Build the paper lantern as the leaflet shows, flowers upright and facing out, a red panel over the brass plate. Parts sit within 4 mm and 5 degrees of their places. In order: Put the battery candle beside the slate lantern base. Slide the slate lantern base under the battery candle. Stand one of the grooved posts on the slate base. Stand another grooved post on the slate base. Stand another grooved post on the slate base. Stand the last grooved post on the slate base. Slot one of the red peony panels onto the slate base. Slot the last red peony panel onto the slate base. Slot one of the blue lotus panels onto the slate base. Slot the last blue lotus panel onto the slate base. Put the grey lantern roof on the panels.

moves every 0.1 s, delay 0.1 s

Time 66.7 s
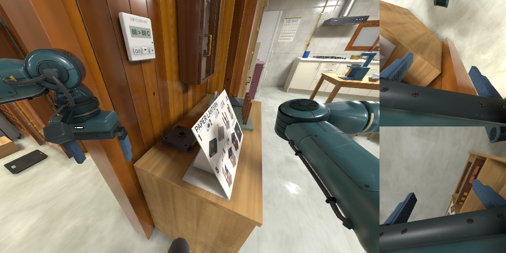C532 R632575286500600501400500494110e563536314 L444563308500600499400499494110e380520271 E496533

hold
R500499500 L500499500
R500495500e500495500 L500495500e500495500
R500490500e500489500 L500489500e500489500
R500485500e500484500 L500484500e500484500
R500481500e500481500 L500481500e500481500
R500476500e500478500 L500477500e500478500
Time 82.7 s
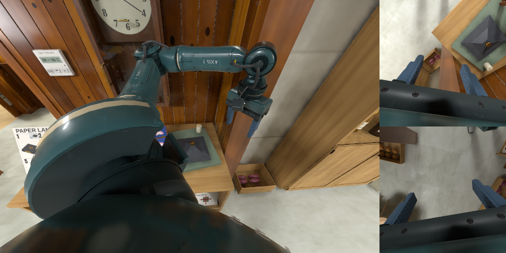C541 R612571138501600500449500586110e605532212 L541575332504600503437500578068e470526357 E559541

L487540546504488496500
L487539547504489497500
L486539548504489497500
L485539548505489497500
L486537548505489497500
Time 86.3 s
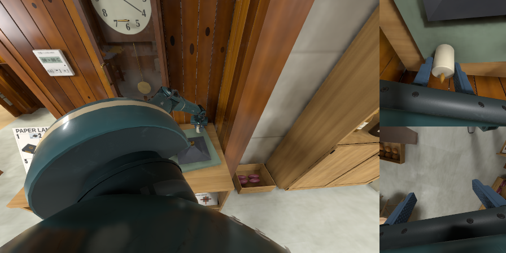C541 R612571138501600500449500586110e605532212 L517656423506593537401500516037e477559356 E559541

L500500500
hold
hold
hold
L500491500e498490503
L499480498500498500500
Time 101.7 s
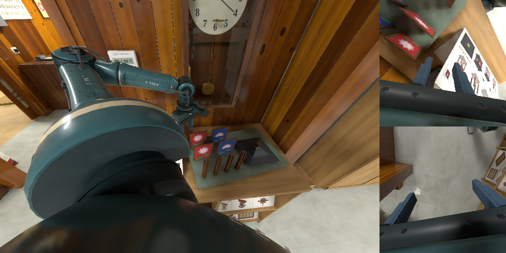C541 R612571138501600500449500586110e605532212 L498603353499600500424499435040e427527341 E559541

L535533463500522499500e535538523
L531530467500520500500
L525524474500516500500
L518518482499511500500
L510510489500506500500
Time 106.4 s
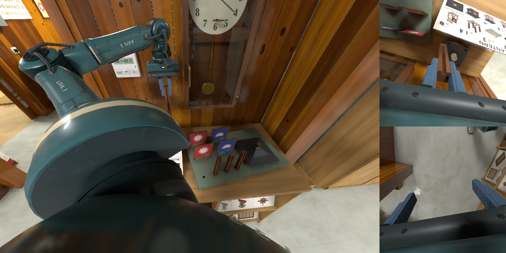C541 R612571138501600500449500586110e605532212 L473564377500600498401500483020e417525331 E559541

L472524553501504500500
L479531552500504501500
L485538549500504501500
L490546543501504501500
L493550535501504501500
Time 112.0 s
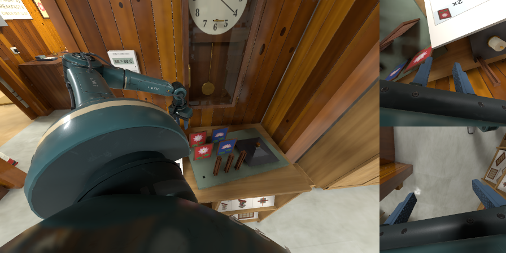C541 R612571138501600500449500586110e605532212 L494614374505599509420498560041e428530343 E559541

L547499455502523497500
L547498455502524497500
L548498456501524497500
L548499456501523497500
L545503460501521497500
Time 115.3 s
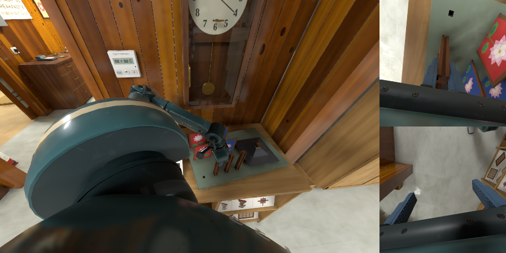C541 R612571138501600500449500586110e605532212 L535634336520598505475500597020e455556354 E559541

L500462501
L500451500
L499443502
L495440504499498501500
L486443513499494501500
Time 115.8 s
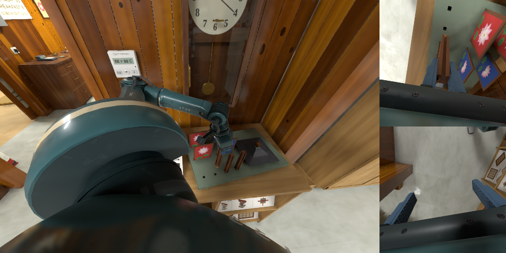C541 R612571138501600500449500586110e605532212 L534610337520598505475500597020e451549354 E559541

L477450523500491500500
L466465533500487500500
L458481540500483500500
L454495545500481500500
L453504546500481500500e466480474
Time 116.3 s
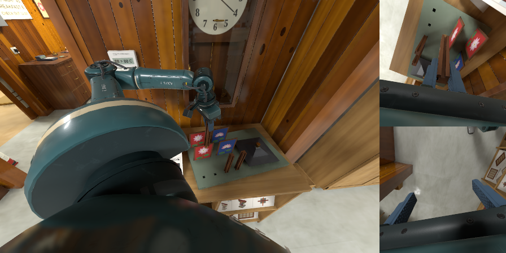C541 R612571138501600500449500586110e605532212 L518590353519598509454500589020e435536348 E559541

L453508545501481501500e472484476
L453508545501481501500e478486479
L452509544500480501500e483488482
L451509544500480500500e487491485
L450509542501481500500e489493487
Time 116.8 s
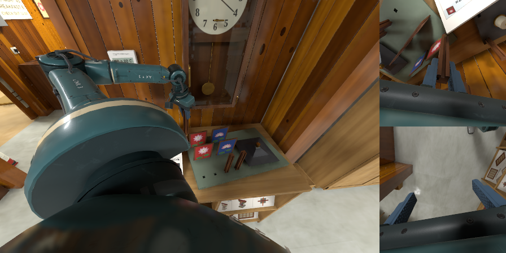C541 R612571138501600500449500586110e605532212 L490595380513598515423500563020e419526334 E559541

L450509540501481500500e492495490
L448510538501481501500
L447510537500481501500
L446510535500480500500
L444511532501480500500
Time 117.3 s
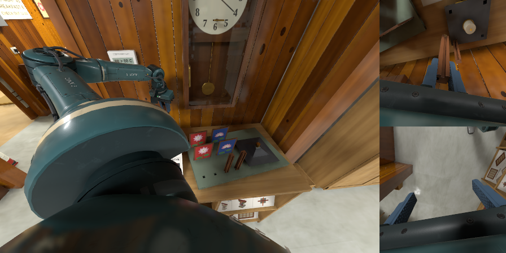C541 R612571138501600500449500586110e605532212 L465600398507598519407500536020e417525331 E559541

L443511529501481501500
L442513526500481501500e501507503
L446519521500482500500
L452526516501485500500
L467535510501490501500
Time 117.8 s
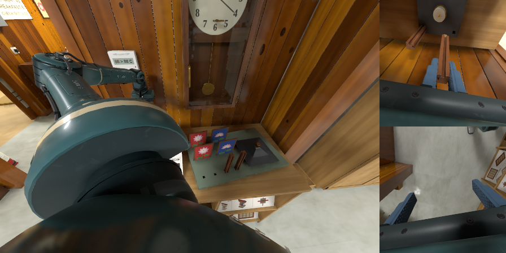C541 R612571138501600500449500586110e605532212 L435608412500598520400499501020e417527332 E559541

L484541505500495501500
L495536502
L499526501500499500500
L501513500
hold
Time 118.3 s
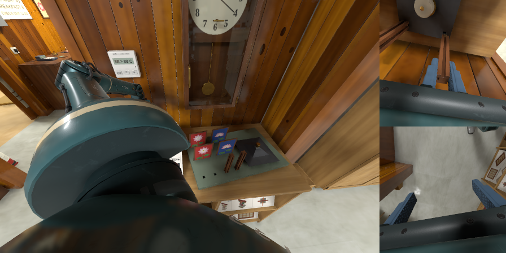C541 R612571138501600500449500586110e605532212 L428626414497598521400499494020e423533339 E559541

hold
L501503498
L501506497
L501508498
L500508499
L500508500
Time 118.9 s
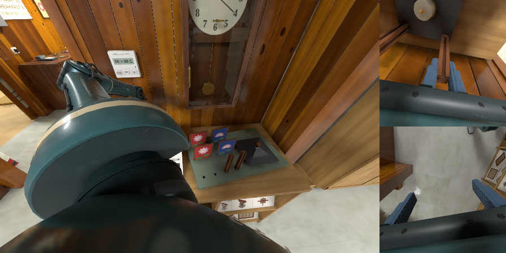C541 R612571138501600500449500586110e605532212 L428628414498598521400499494020e423534339 E559541

L500510500
L501514501
L501517501
hold
L501512499
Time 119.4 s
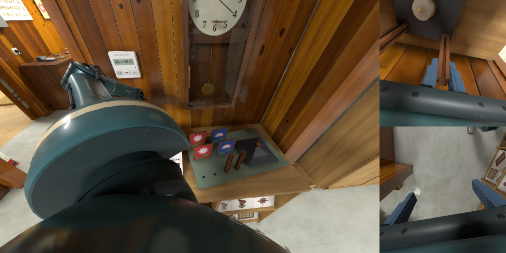C541 R612572138501600501449500586110e605532213 L428630415498598522400499493019e424535341 E559541

hold
hold
L501503498
L501495498
L500488498498500500500
L500484499
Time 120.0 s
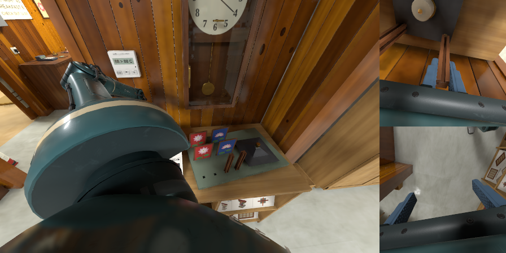C541 R612571138501600500449500586110e605532212 L429629414498598521400499494020e424533339 E559541

L500489500
hold
hold
hold
L501503500502500501500e498502498
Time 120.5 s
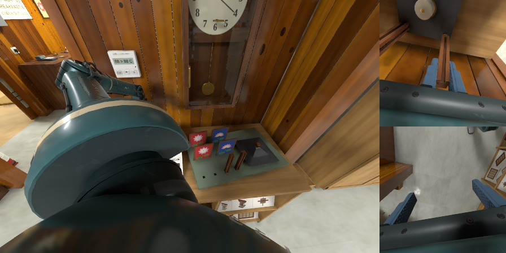C541 R612571138501600500449500586110e605532212 L428626414497598520400498494020e423533339 E559541

L502506500504500501500
hold
hold
hold
L499503501
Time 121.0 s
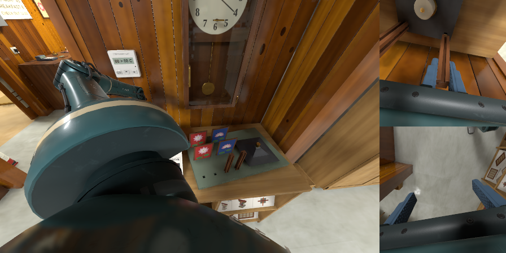C541 R612571138501600500449500586110e605532212 L429627414496597524400498493020e422533338 E559541

L499507501500499500500
L500509500
L500508500
L500508500
L500509500
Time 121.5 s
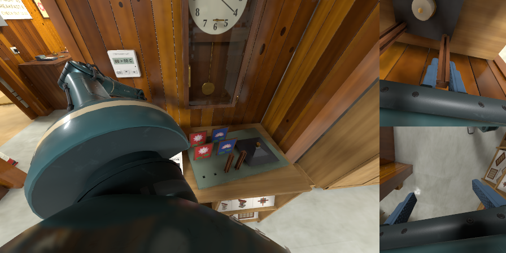C541 R612571138501600500449500586110e605532212 L428631414496597524400498493020e424534340 E559541

L500509499
L500508499
L500505500
hold
L500500500499500500500
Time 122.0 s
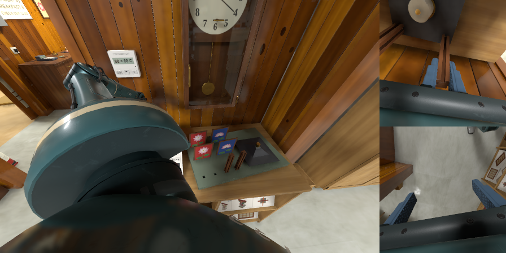C541 R612571138501600500449500586110e605532212 L428634414496597524400498493020e425535341 E559541

hold
hold
L500500499500500500521
hold
hold
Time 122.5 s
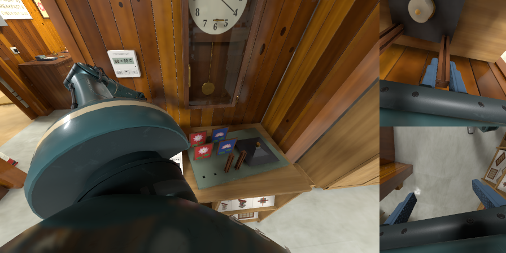C541 R612571138501600500449500586110e605532212 L428634414496597524400498493030e425535341 E559541

hold
hold
hold
L500498500
L500490500
L501479499
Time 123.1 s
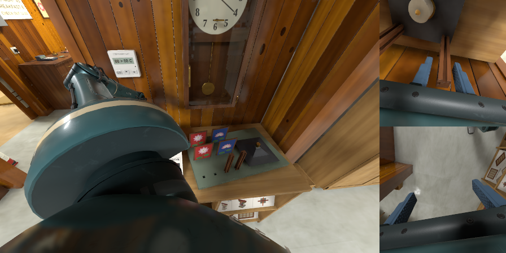C541 R612571138501600500449500586110e605532212 L428633414496597523400498493041e425535340 E559541

L506465497
L513457494499499500500
L531467487498499500500e490487488
L549484479497498500500e496494495
L559496475497498499500
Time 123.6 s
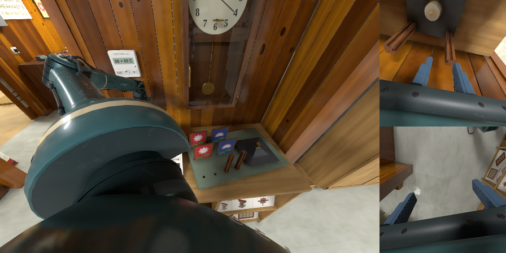C541 R612571138501600500449500586110e605532212 L438617410496597522400498492041e419528335 E559541

L559500473497498499500
L559501471496497499500
L558501470496497499500
L557501469496498499500
L557501468496498499500
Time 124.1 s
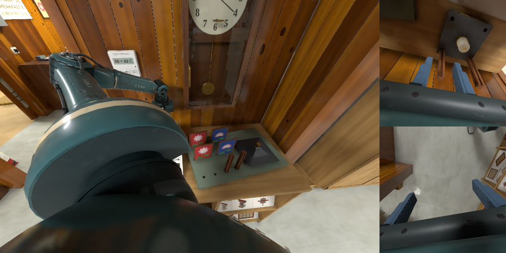C541 R612571138501600500449500586110e605532212 L469616394496599516401498487041e424529339 E559541

L557501467497497499500
L556501466497497499500
L555501465496498499500
L555501464496498498500
L554501464497498498500
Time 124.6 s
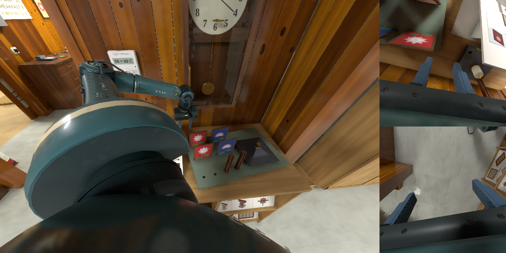C541 R612571138501600500449500586110e605532212 L496617378496599510401498483041e433536346 E559541

L554501463497497499500
L553500463497497499500e540521516
L554500462496498499500e544520514
L553500462497498499500e547520511
L552501462497498499500e549519508
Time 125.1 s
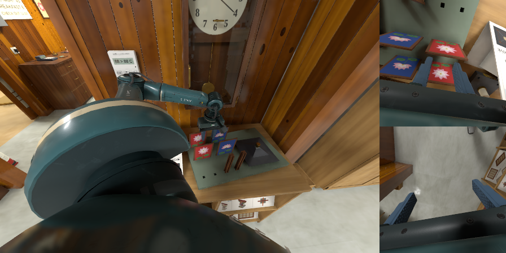C541 R612571138501600500449500586110e605532212 L525617358498600504402499479041e452547355 E559541

L549501466497498499500
L543504470497498499500
L529509480
L514514490499499499500
L504511496
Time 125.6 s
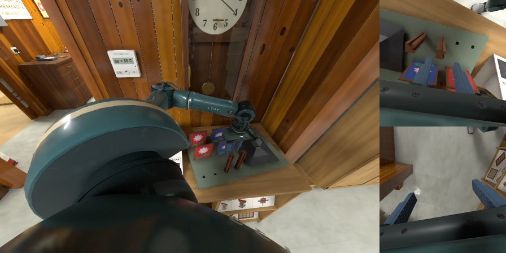C541 R612571138501600500449500586110e605532212 L549619341499600500403499475041e477557356 E559541

hold
hold
L500500500
L500502500
L500511501
L500521502500501500500
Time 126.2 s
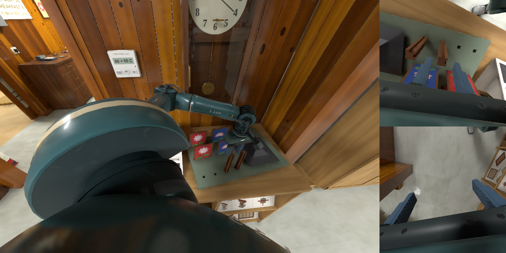C541 R612571138501600500449500586110e605532212 L550622340500600499403499475041e477557356 E559541

L500526501
L500524501
L500518500
L500511500
hold
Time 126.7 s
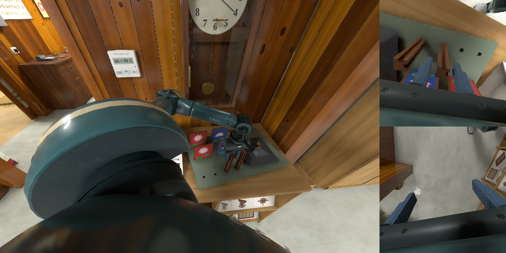C541 R612571138501600500449500586110e605532212 L550633341499600499403499476041e478562355 E559541

hold
L500500500500500500460
hold
hold
hold
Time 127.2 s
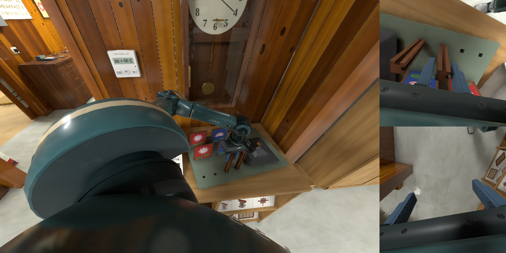C541 R612571138501600500449500586110e605532212 L550634341499600499403499476027e478562355 E559541

hold
hold
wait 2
L500490500
L500478500
L499463500500499500500
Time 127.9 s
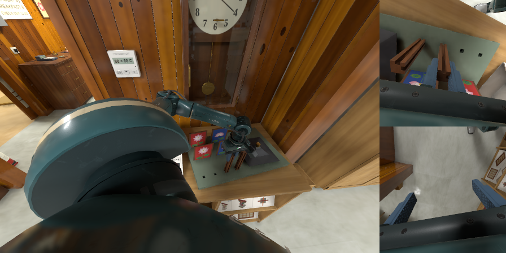C541 R612571138501600500449500586110e605532212 L550633340499600499403499476020e478561355 E559541

L498452501500498500500
L494443503500495500500
L489440505500491500500
L483441508500487500500
L477444511500482501500
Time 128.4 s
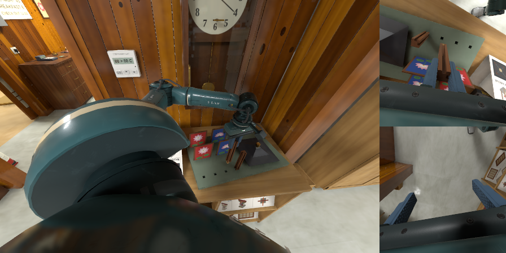C541 R612571138501600500449500586110e605532212 L546604342500600500406500466020e471550358 E559541

L470448514500477501500
L465452516500472500500
L459457518500468500500
L455461520500466500500
L452467520500464500500
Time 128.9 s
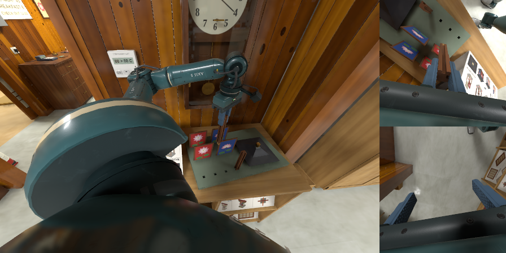C541 R612571138501600500449500586110e605532212 L528577351500600500433500425020e453541356 E559541

L450473520500463500500
L449478520500463501500
L448483519500463501500
L448489519500463500500
L447493519500462500500e462495473
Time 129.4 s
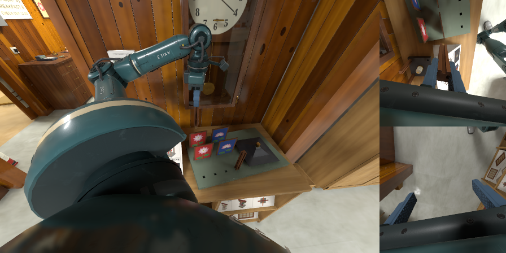C541 R612571138501600500449500586110e605532212 L504565360500600501489501401020e434536347 E559541

L447497517499463501500e464493470
L446501517500463501500e466480465
L446504517500463501500e468468460
L445505517500463501500e476464461
L445507517500463501500e481476466
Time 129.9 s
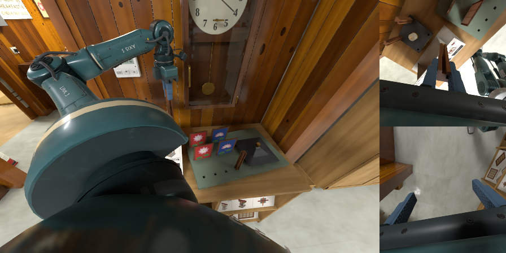C541 R612571138501600500449500586110e605532212 L472565371499600499562500421020e413524325 E559541

L445511516501463501500
L447516516500464501500
L448521515500465501500
L454528513500469501500
L461535511500474501500
